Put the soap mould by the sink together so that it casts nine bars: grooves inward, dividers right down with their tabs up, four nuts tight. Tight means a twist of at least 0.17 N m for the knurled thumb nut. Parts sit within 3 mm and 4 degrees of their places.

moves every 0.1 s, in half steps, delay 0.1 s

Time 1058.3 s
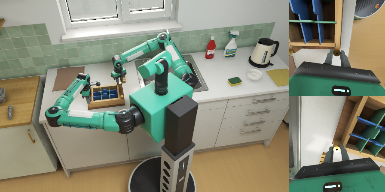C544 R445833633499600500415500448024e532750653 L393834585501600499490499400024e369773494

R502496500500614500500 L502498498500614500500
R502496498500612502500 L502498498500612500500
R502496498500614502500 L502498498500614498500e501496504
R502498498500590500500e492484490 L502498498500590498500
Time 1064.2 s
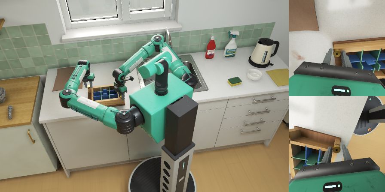C544 R451833593500600499572499431034e522753649 L387834624500600501600500507031e380772530

R504498499502390502500 L504496499500394500500
R502500498500390500500 L502498498500394500500e503500505
R502500498500388500500 L502498498500392500500
R502498498500390500500 L502498500500392500500e505494507
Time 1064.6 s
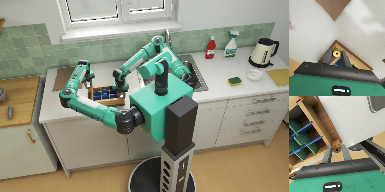C544 R451833593500600499600500494034e522756650 L387834624500600500573500568031e380771530

R502498498500390502500 L502498498500392500500
R502498498500390502500e500510502 L502496498500394500500
R502498498500388502500 L502498498500394500500
R502498498500390500500 L502498498500394500500
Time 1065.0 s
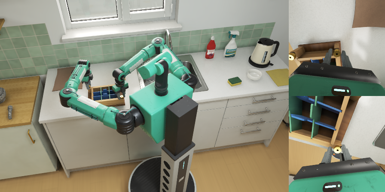C544 R451833593500600499573501569034e522758651 L387834624501600500503500600031e380770531

R502500500500390500500 L502498498500394500500
R502498500500390502500 L502498500500394500500e504494503
R502498498500396502500 L502498498500400500500
R502498498502434500500 L502496498500436502500
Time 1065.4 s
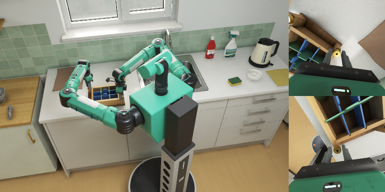C544 R451833593500600499501501600034e522761651 L387834624501600500432501574031e380770531

R502500498502476500500 L502498498500474500500
hold
hold
hold
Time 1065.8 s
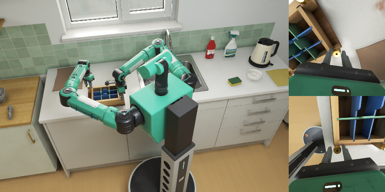C544 R451833593500600499472501596034e522762651 L387834624501600500414501551031e380769531

R502498498500500500479 L504496499500502500481
hold
hold
R502498498
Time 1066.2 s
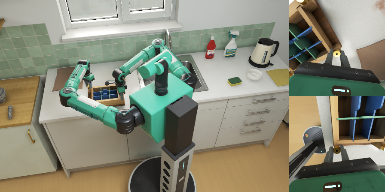C544 R451833593500600499472500596024e522762651 L387834624501600500414501552023e381769531

R502498498500524500500e500494500 L502498498500524502500
R502498498500568500500 L502498498502566500500
R502498498500598500500 L502498498502598500500
R502498498500608500500e500492498 L502498498500610500500e501506504
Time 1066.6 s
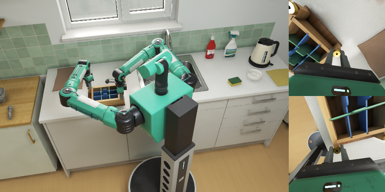C544 R451833593500600500504501600023e522761651 L387834624501600500435500576023e380770531

R502498498500610500500 L502498498500610500500
R503498496500612500500 L502498498500612500500
R503498496498612498500e498490498 L502498498500612500500e503504507
R503498496498610498500 L502498498502610500500
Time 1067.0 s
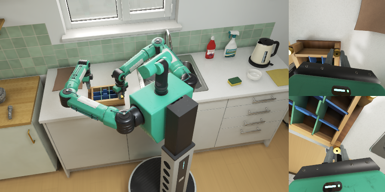C544 R451833594500600499581501559023e522758650 L387834624501600500520500598023e380771530

R501498496500612500500 L502498498502612500500
R501496496500612500500 L502496498500612500500e503506505
R500496498500612500500 L502496498500612500500
R500496498500610498500e497486495 L502496498500610500500e503502505
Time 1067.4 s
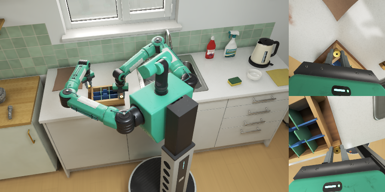C544 R451833593499600499600501491023e522756650 L387834624500600500579500561023e380771530

R500496498500612498500 L502496498500612500500
R500496500500612500500 L500496498500610500500
R500496500500612500500 L500496498500612500500e503506507
R500496500500610500500 L502496498500610500500
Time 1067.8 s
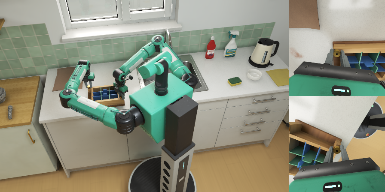C544 R452833593499600499562500421023e522753649 L387834624500600500599500484023e380772530

R500496500500610500500e497484493 L502496498500610500500e501500504
R500496500500610500500 L502496498500610500500
R500496500500612500500 L502496498500612500500e503500505
R500496502500614500500 L502496498500612500500
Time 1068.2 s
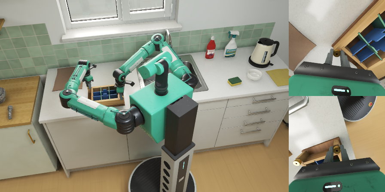C544 R452833593499600499486499401023e521750648 L387834624500600500557500418023e380772530

R500496502500612500500e494480491 L502496498500612500500
R500496502500612498500 L502496498500612500500
R500496502500612500500 L502496498500612500500
R500496502500612500500 L502496498500610500500e503504507
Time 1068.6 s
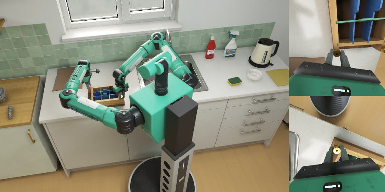C544 R451833593500600499419499442023e520746646 L387834624500600500479500402023e380773530

R502496502500612500500 L504496499500612500500
R502496502500612500500e494474487 L504496499500612500500e503500505
R502496502500586498500 L504496499500586500500
R502496502500544498500 L502496498500544500500
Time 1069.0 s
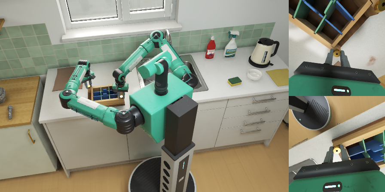C544 R451833593499600499402499518023e520741644 L387834624500600500415500447023e380773530

R502496502500512500500 L502496498500512500500
hold
R502496500
L504496499
hold
hold
L504494499
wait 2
R502496500500500500510 L506494499500500500510
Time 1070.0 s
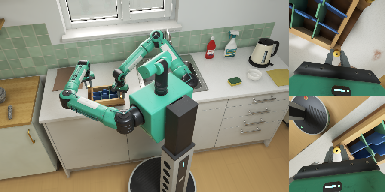C544 R451833593500600499404500529023e519740644 L387834624500600500410500456023e380773530

R502496500500500500509 L506494499500500500509
hold
hold
R502498498500476500500 L500500498500476500500
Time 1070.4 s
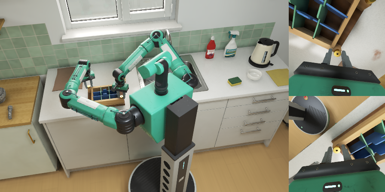C544 R451833593500600499404500529032e520739644 L387834624500600500410500456032e380773530

R502498498500432500500e501508504 L500500498500432500500e503500505
R502498498500400500500e504528513 L502498498500400500500
R502498498500390502500 L502496498500390500500
R502500500500388502500 L502496498500390500500
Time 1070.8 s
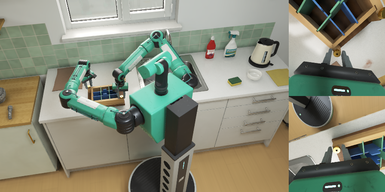C544 R451833593500600499401500487032e520742645 L387834624500600500436500423032e380773530

R502500500502388502500e502522509 L502498498500390500500e503498507
R502500498502390502500 L502498498500388500500
R503498496500390500500 L502496498500390500500
R502498498500390500500e501518506 L502498498500390500500e503500507
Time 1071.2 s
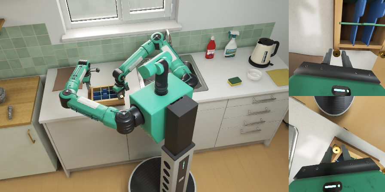C544 R451833593499600499449499414032e521748647 L387834624500600500522500402032e380773530

R502498500500390502500 L502498500500388500500
R502498498500388502500 L502498500500388500500
R502498498500388500500 L504498499500388500500e505498507
R502498498500390500500 L502498498500390500500
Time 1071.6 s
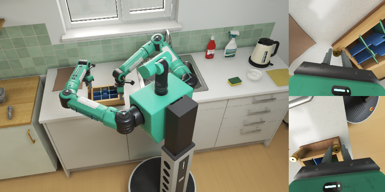C544 R451833593499600499518499402032e521751648 L387834624500600500580500440032e380773530

R502498498500390502500 L502496498500390500500
R502500498500390502500e503514505 L502498498500390500500e503500507
R502500498500388502500 L502498498500388500500
R502498498500390500500e500510502 L502496498500390500500e503496507
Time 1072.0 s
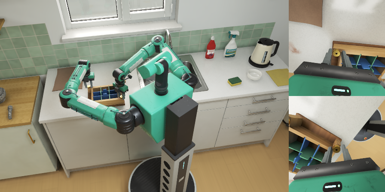C544 R451833593499600499584500446032e522754650 L387834624500600500598500517032e380772530

R502498498500388500500 L502498498500388500500
R502498498500388502500 L502498498500390500500
R502500498500388502500 L502498498500388500500e503500505
R502498500500390502500 L502498498500388500500
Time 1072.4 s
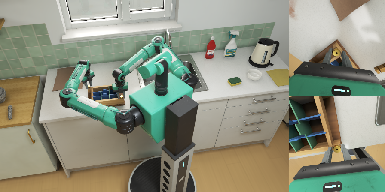C544 R451833593500600499597501524032e522757650 L387834624500600500555500583032e380771531

R502498500502390500500 L502496498500390500500e503498505
R502500498502390500500 L502500498500390500500
R502498498500390500500 L502498498500390500500e504494503
R502498498500390500500 L502498498500390500500
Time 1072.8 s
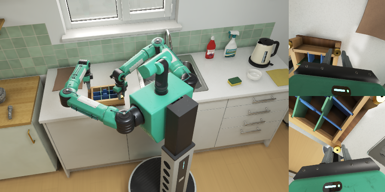C544 R451833593500600499549501587032e522759651 L387834624500600500477500597032e380770531

R502498498500388502500e502508502 L502496500500388500500
R502498498500414502500 L502496500502414500500
R502498500500456500500 L502498498502456500500
hold
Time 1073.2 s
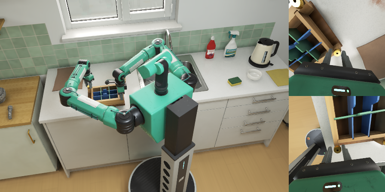C544 R451833593500600499477501597032e522761651 L387834624501600500417501556032e380769531

hold
R502498498500502500480 L502498498500502500480
hold
hold
